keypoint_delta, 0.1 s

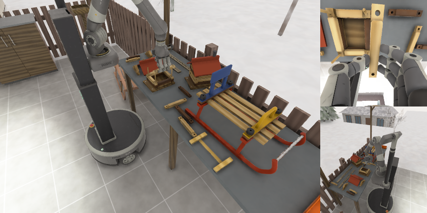R -3 672 1100, 1 100 -4, 49 -4 -87, 17, tips 0 -20 174, 30 21 177, 0 21 177, -30 21 177. Base. Camera 867, -1 69 72, 100 2 0

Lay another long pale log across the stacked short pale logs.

R497497521507500486493501513t500522490i500488496m500488496r500486495
